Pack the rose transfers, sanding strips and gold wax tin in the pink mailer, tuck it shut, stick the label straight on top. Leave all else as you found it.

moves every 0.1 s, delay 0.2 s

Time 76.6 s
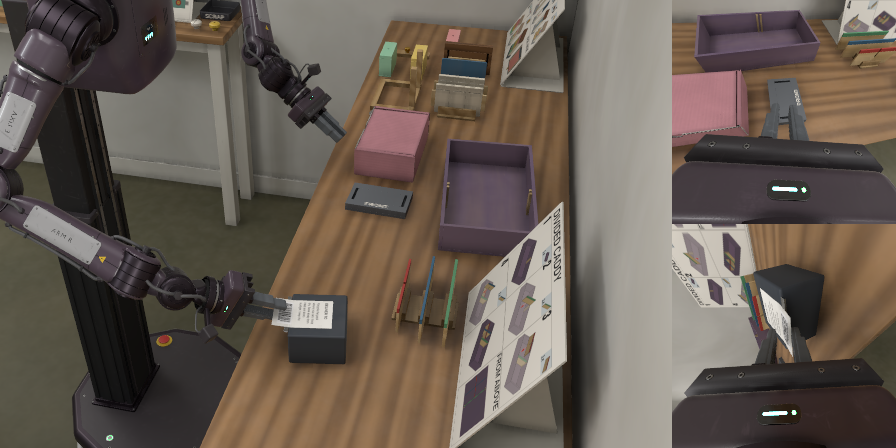C537 R475761527586545522453588502013e352691529 L505743661573557462454500411013e444651742

hold
hold
R500498500
R496489500
R491479500
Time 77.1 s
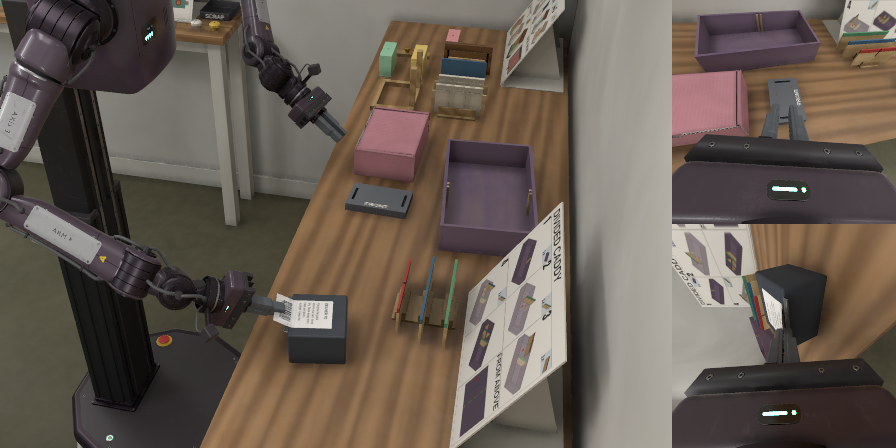C537 R476760527586545522453588502000e352692529 L505743661573557462454500411013e444651742

R485473501
R482468502
R482467501
R484470501
R490477504500500500500
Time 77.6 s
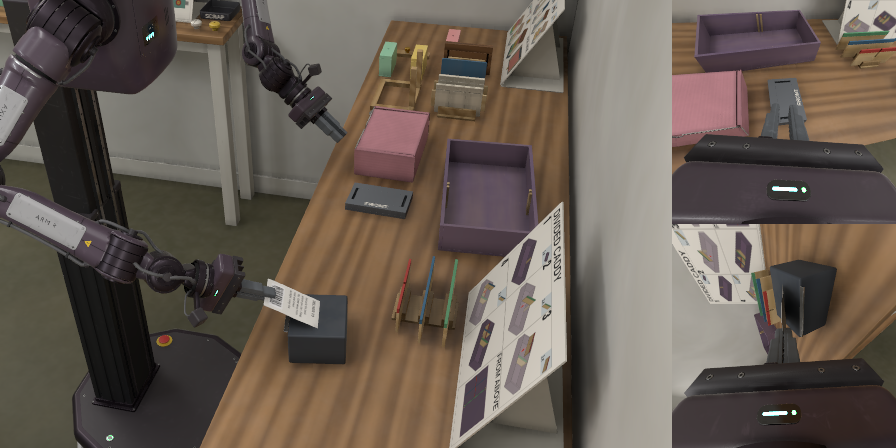C537 R471749528586545522453588502000e344685528 L505744661573557462454500411013e444651742

R497484507
R504490512500501500500
R510495519500502500500
R519496529500503499500e509519512
R525496538500503499500e514525516
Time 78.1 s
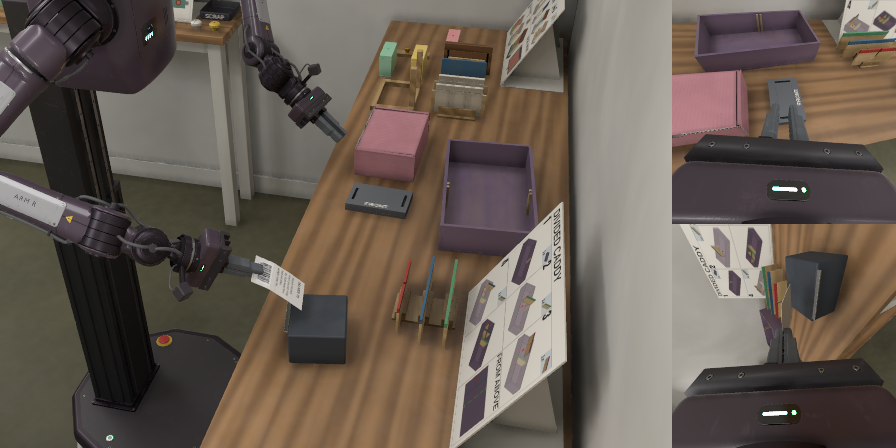C537 R468738532586546521453588503000e338681529 L505744661573557462454500411013e444651742

R528495543500503500500e518527518
R529495545500504500500
R529495545500504500500
R529495545500503500500
R529495544500503500500
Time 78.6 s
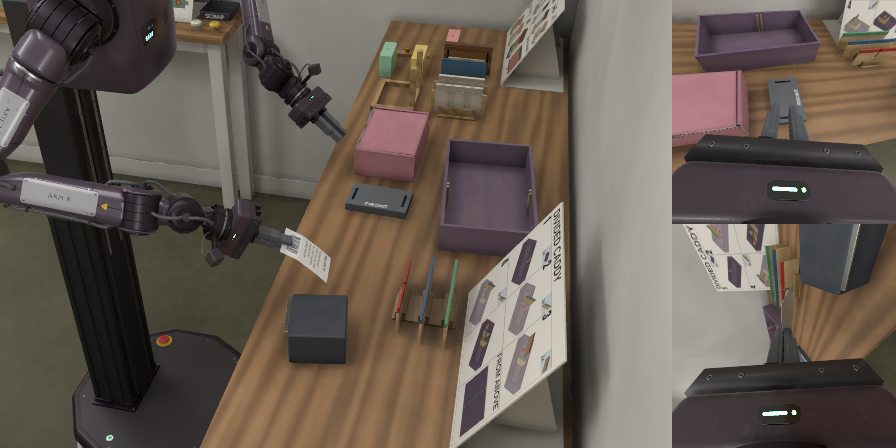C537 R481736551588545516453588505000e345692538 L505744661573557462454500411013e444651742

R529495544500504500500
R529495544500504500500
R529495544500504500500
R528496544500503500500e534515537
R527495543500503500500
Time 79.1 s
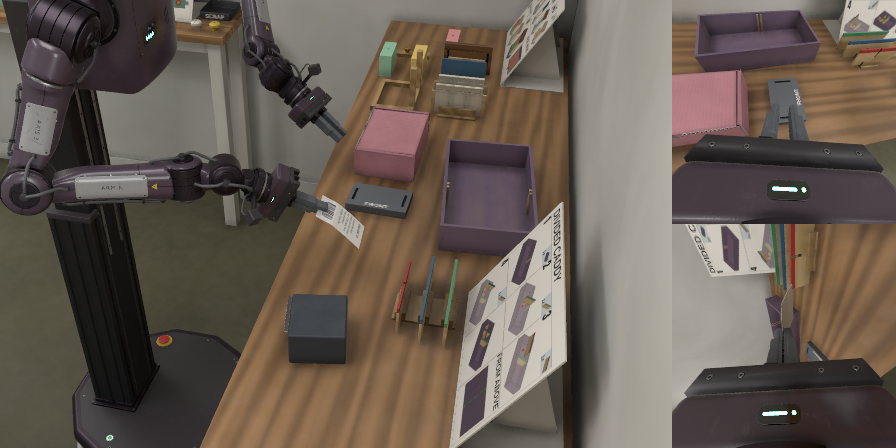C537 R500734579589545509454588509000e364707557 L505744661573557462454500411013e444651742

R524495538500503500500
R519496530500503500500
R510498516
hold
R498499498
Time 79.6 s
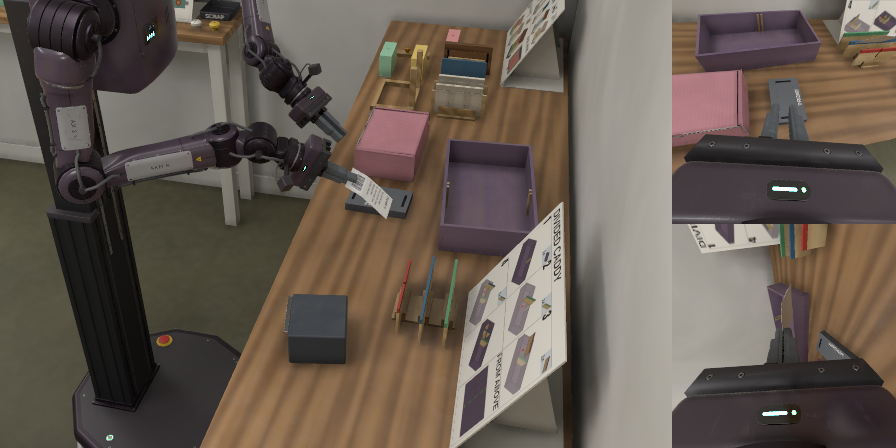C537 R513732600589546505454588511000e378711571 L505744662573557462454500411013e444651742

hold
hold
hold
hold
B500504500
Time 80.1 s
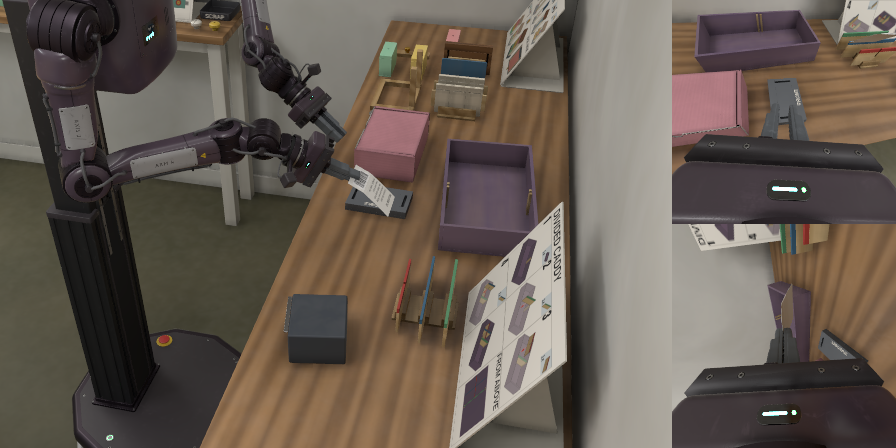C537 R513732599589546504454588511000e378711571 L505744661573557462454500411013e444651742

B500510500
B500516500
B500522500
B500529500
B500535500
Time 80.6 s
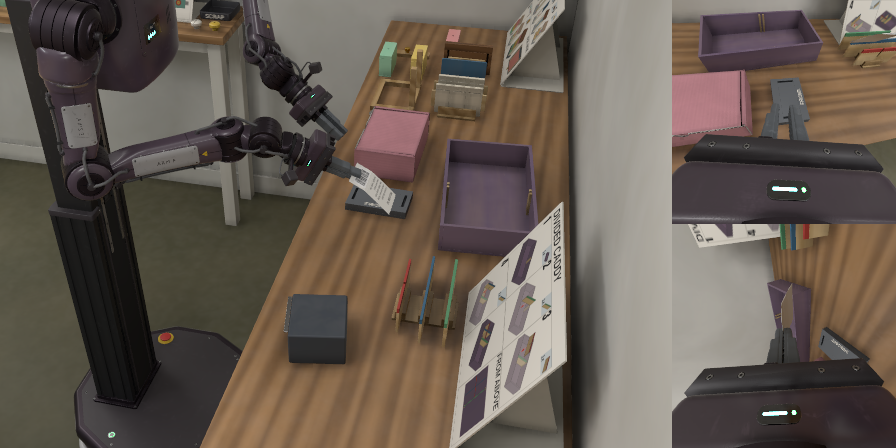C537 R514732604589546505454588512000e380711578 L506743666573557463454500411013e445651749

B500540500
B500544500
B499548500
B499551500
B500553500
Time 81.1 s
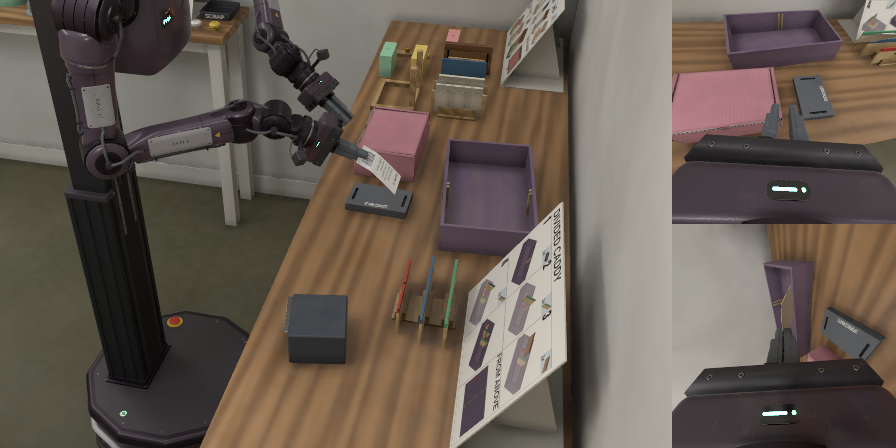C537 R519732625589546505454588511000e385711600 L511744687573557462454500411013e450651771

B500556500
B500557500
B500558500
B500557501
B499556501
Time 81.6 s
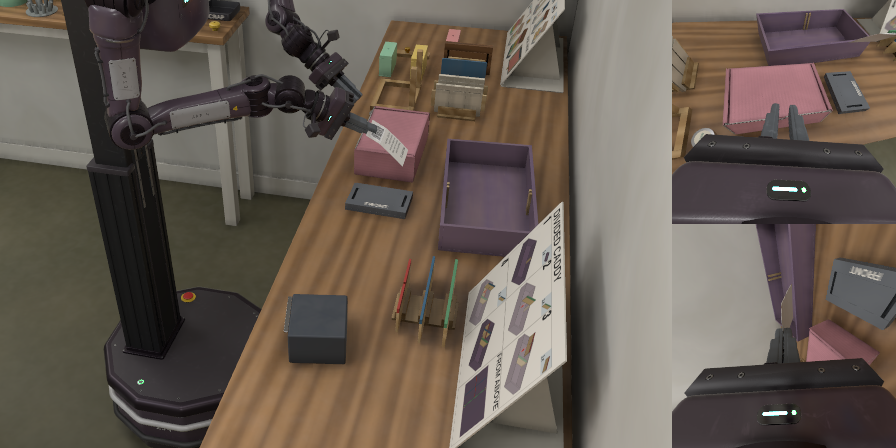C537 R525732655589546504454588511000e391711630 L517744717573557462454500411013e457651801

B500554500
B500551500
B500548500
B500544500
B500539500
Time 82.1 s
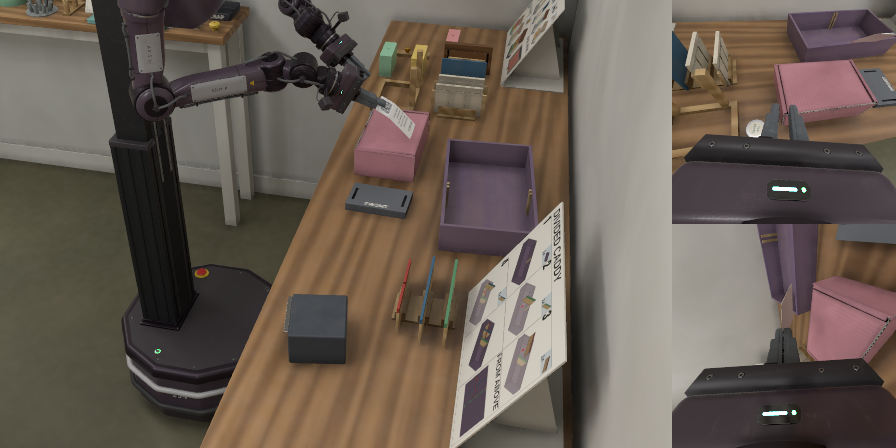C537 R532732685589546505454588511000e397711659 L524744747573557462454500411013e463651830

B499533500
B499528500
B500522500
B500516500
B500509500
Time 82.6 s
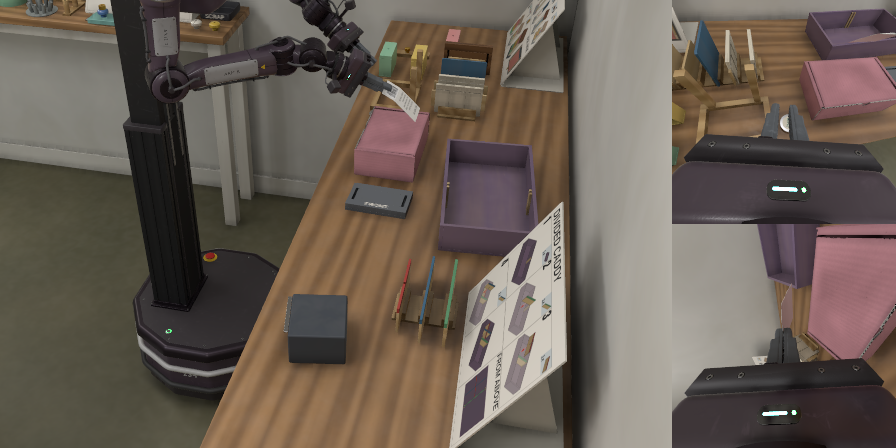C537 R536732703589546505454588511000e401711676 L528744765573557462454500411013e467651847

hold
hold
hold
hold
hold
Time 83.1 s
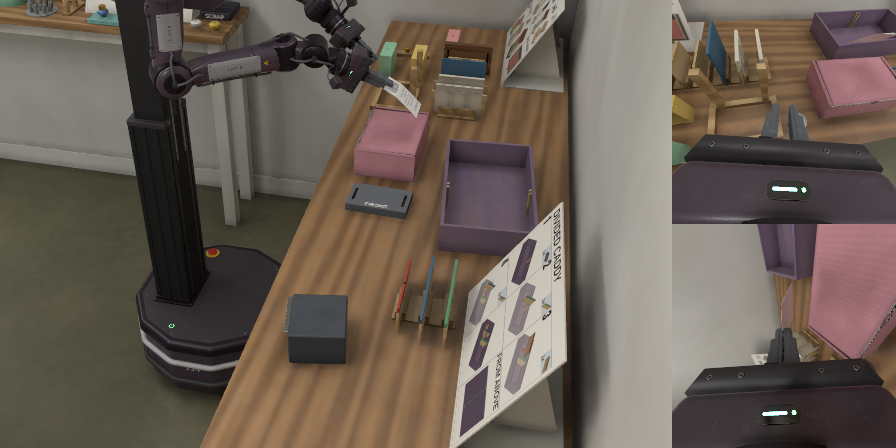C537 R537732706589546505454588511000e401711678 L528744768573557462454500411013e467651849

hold
hold
hold
hold
R497516497 L503500486501505501500
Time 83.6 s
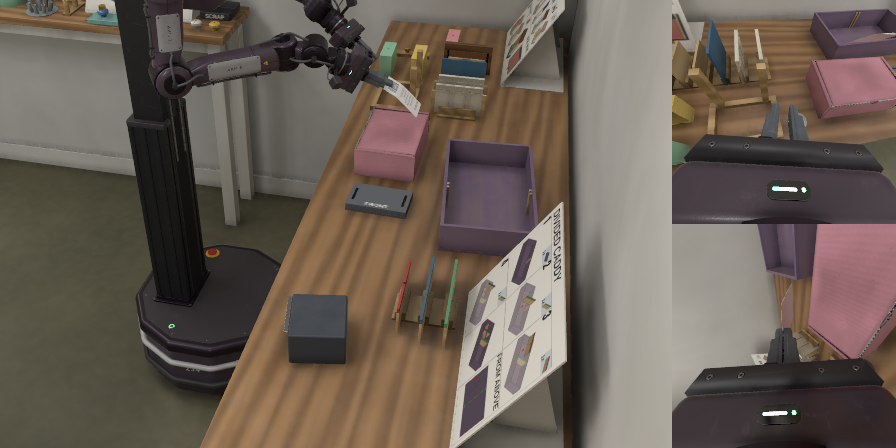C537 R537732707589546505454588511000e402711678 L528744768573557462454500411013e467651849

R496531496 L509502472502511501500
R497534496 L514503462503515502500
R497530497 L516503455503518502500
R492526500 L516503453503519503500
R487522502 L515503453503519503500
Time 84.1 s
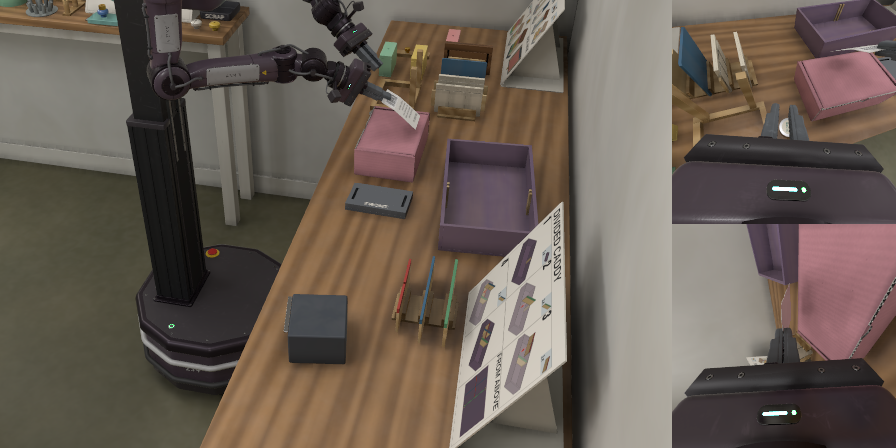C537 R536744705589546504454588511000e401711677 L533745755564560452439501421013e475653843

R487522502 L515502454503519502500e532501468
R489522501 L515503454503519502500
R494513500 L516503454504519503500
R498504500 L515504454504519503500
L515503454503518502500
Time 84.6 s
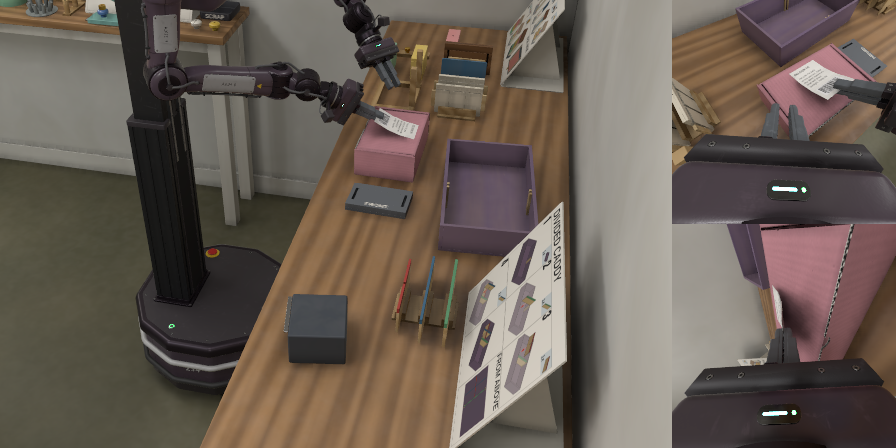C537 R531757706589546505454588511000e398711676 L543748730540566436415502448013e492654826

L512506457503516502500
L506510462502512501500
L500514467501507501500
L496516473
L495516479
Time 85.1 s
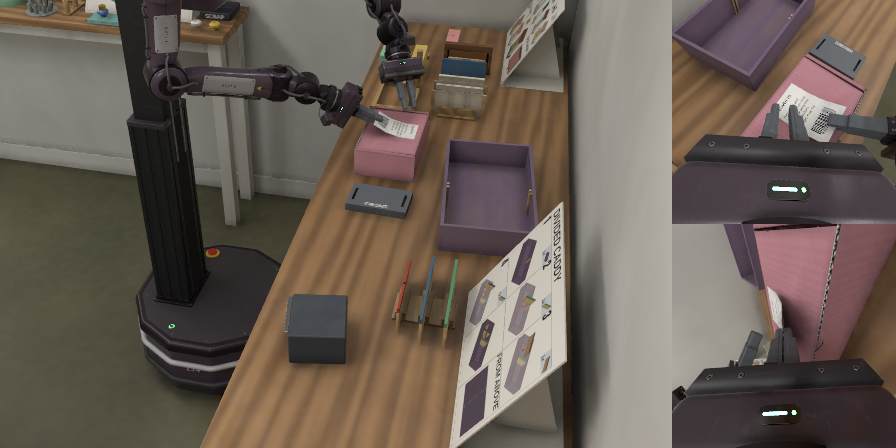C537 R531757706589546505454588511000e398711677 L550752707518570431403500475013e501658802

L496518488
L499517496
L499511501
hold
hold
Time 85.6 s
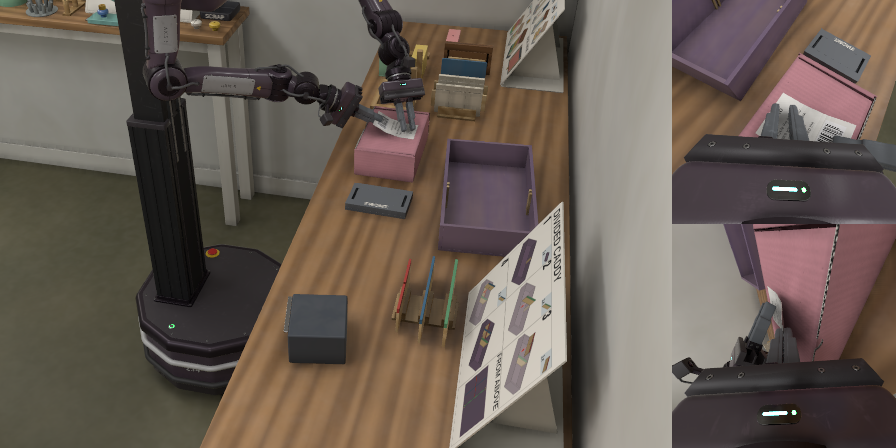C537 R531757706589546504454588511000e399711677 L549761699517570431403500475013e500664795

R499499501500499500514 L498504502502500500500
hold
hold
hold
hold
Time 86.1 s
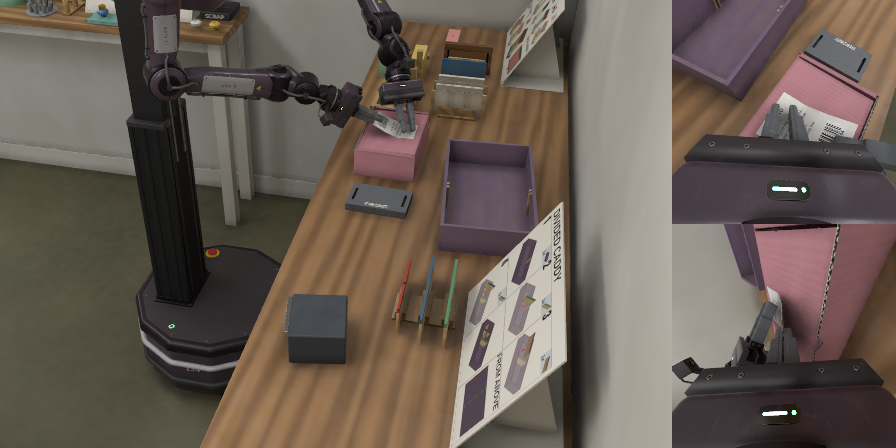C537 R531757706589546504454588511000e399711676 L549761699518570431403501476013e501664795

hold
R497499498
R489496498
R480493498
R475491497499500500500e477496497
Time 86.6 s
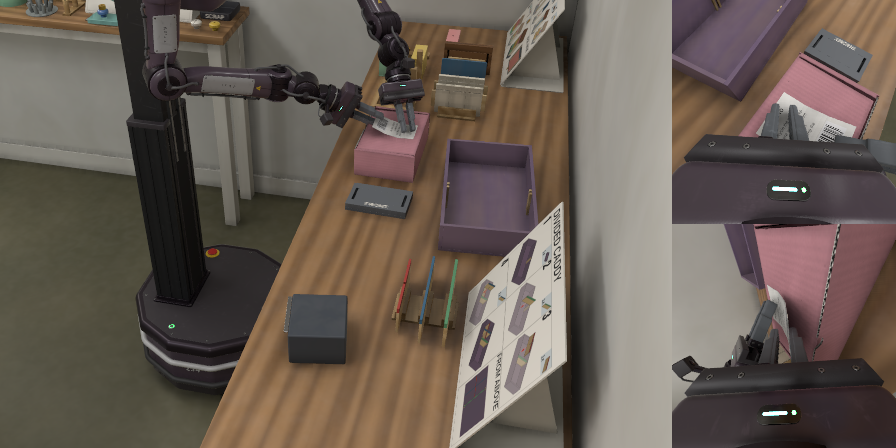C537 R530756706589546505454588511014e397710676 L549761699518570431403501476013e500664795

R473489494497499500500e476494494
R472487487493497501500e476493485
R470486481489496503500
R467484475486495503500
R465482472485494503500 L499503502
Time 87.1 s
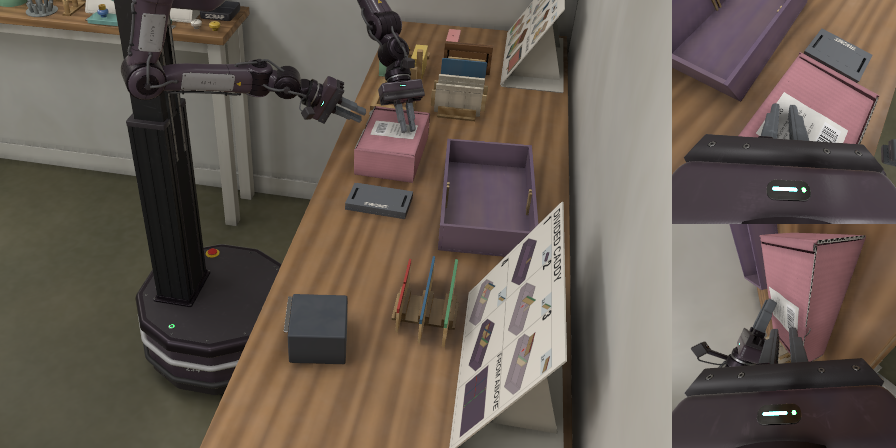C537 R517751703588547504453588505014e386708672 L549761699518570431403501476013e500664794

R464481472484494504500 L499496502
R464481472484494504500 L496490503
R468483476486494503500 L481489506500496500500
R475487482489496502500 L467496509500493500500
R485492490494498501500 L475506507500495500500
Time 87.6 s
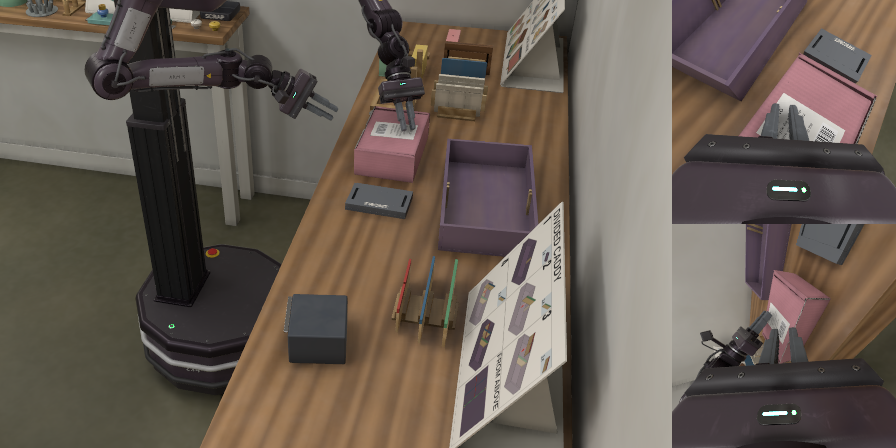C537 R497741687584554500448581472014e368696652 L548758699518571432403500475013e501662799

L491513503
L499511500
L501503500
L499496501
L496489501500499500500e503491504
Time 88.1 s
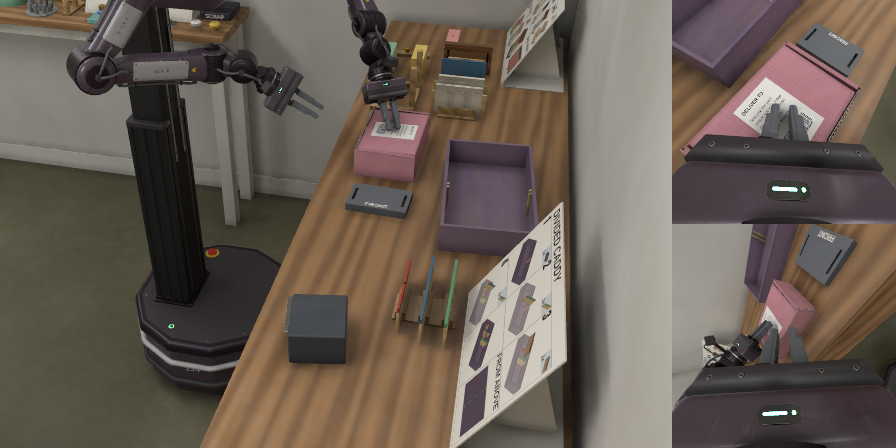C537 R492738683583555498448578464014e366693649 L539761702522571433405500469013e499664802

L482488504500496500500
L468496509500493500500
L475507507
L490514503
L500510500
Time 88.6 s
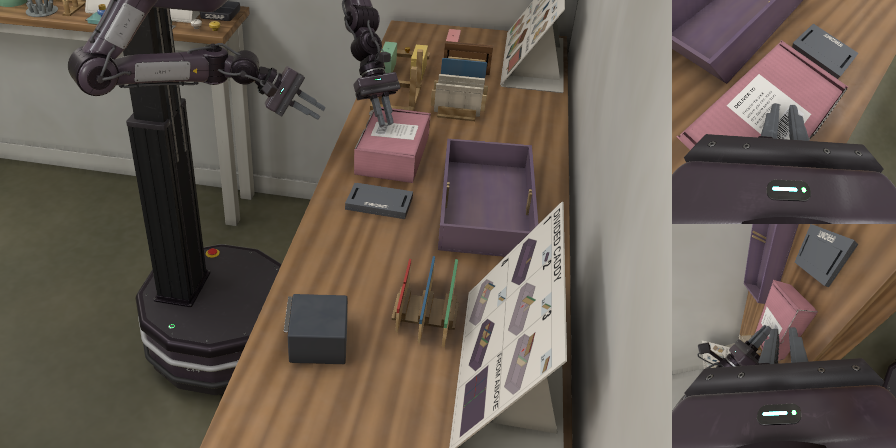C537 R492738683583555498448578465014e366693648 L533758703526571434407500464013e498662807

L501503499
L500495500
L500489500
L500489500
hold
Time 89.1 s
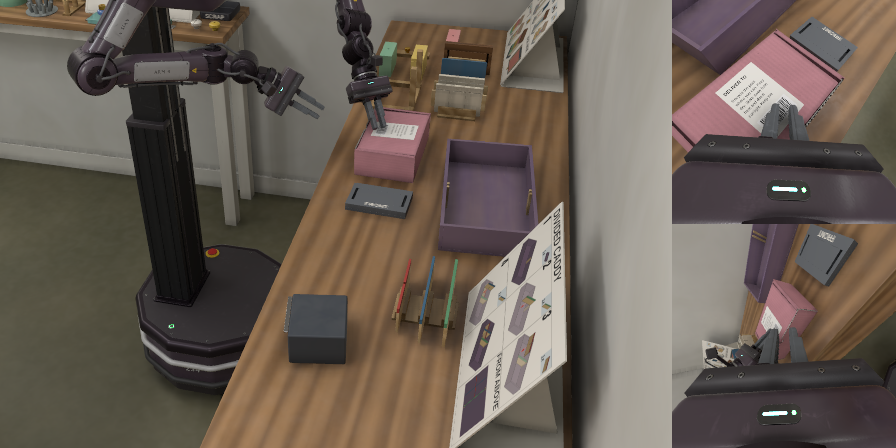C537 R492738683583555498448578465014e366693649 L530761704527571435407500463013e498664807

hold
hold
R498499499497498500540 L498486503500499500540
R497499498494497500540 L497473507500498500540
R496498497492495500540 L494472517499496499540
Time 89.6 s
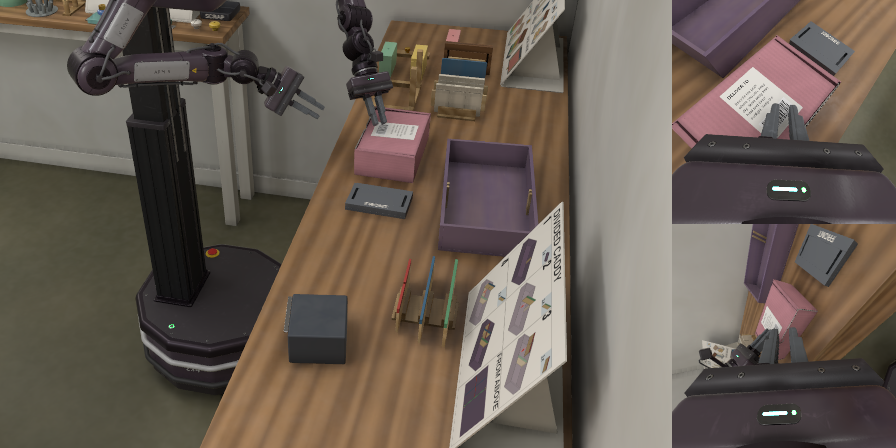C537 R492738683583555498448577464014e366693648 L530758704527571435407500462013e498661809

R495497497491494500540 L490477527497492498540
R494496496490493500540 L486480538496487497540
R494496496489493501540 L484482546495484497540
R495497495489493501540 L483483550494482497540
R496497496490493500539 L484483549495482496537e468493538
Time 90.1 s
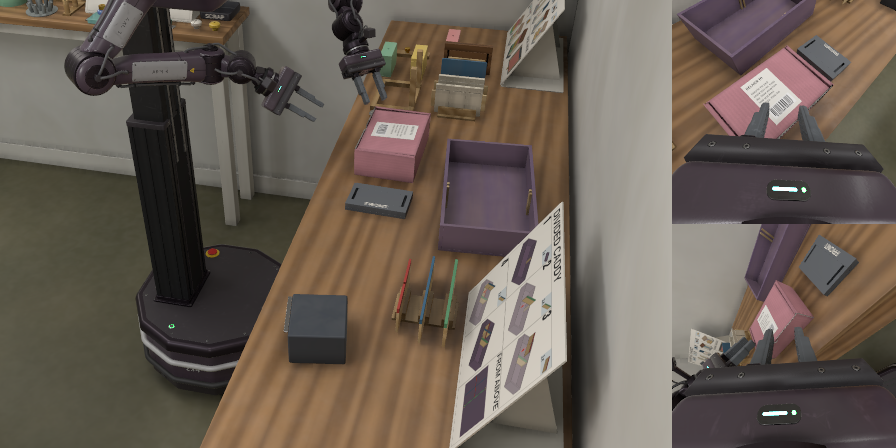C537 R490737681584555498452571448037e366691644 L527745716537568436413501451049e492656824

R496498496491495500500 L485485544496484496500e471493530
R497498497494496500500 L488487535496487497500
R498499498497498500500 L493494520498492499500
L498498506499497499500
R499500499500500500500 L500500500
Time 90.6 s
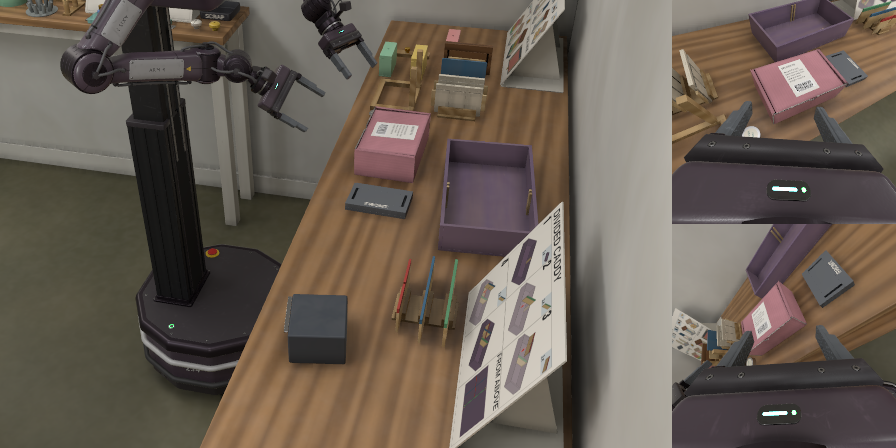C537 R488736679583555498459560431090e366688639 L518736741559559446433500426090e475653844

hold
hold
hold
hold
hold
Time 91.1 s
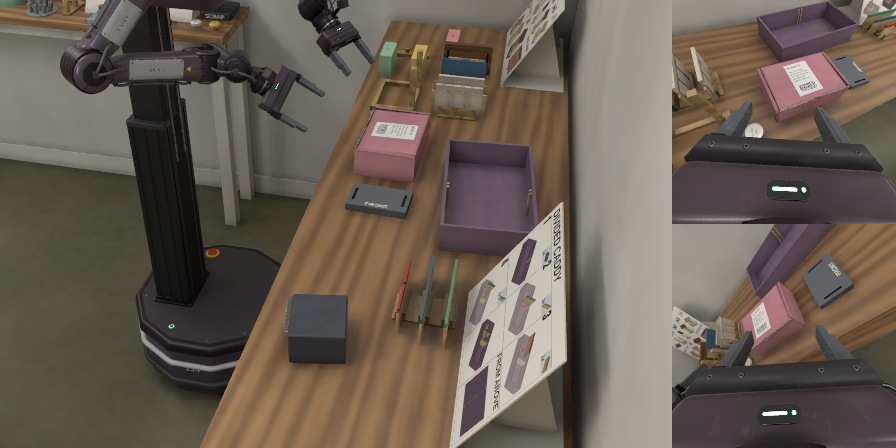C537 R488736678583555498459559431090e366687639 L518736741561559446433500425090e475653844

hold
hold
L499499500
hold
hold
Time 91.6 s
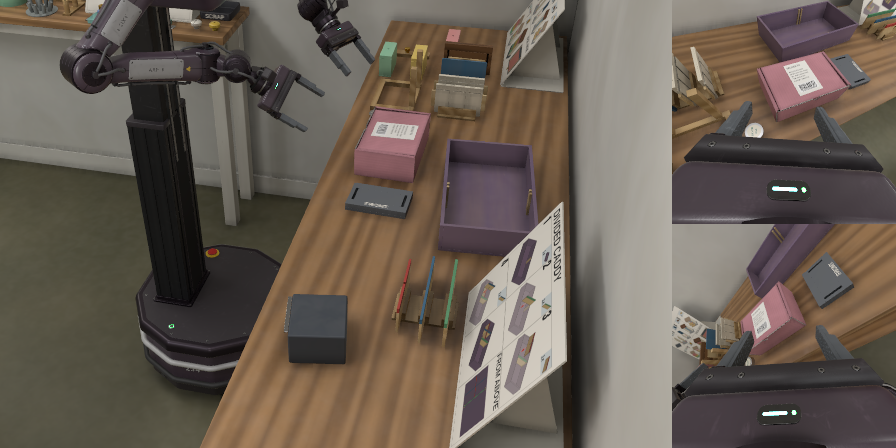C537 R488736679583555498459559431090e366687639 L518736742561559446433500425090e475653844

hold
R499500500
hold
hold
hold
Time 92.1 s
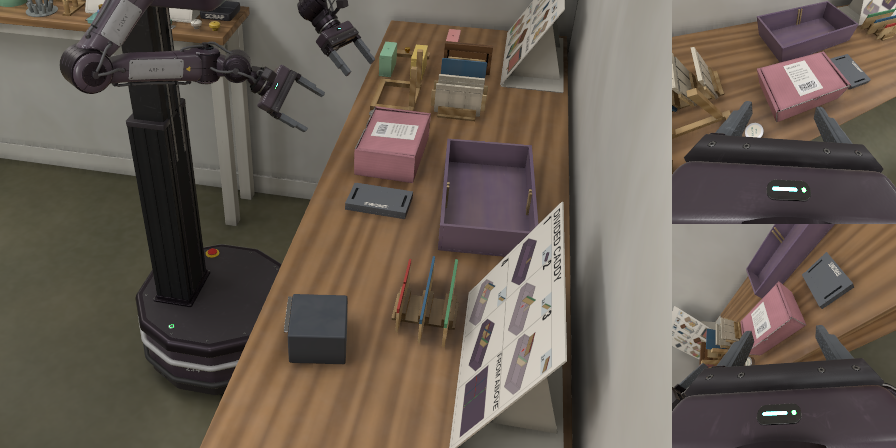C537 R488736679583555498459559431090e366687639 L518736742561559446433500425090e474653844

done
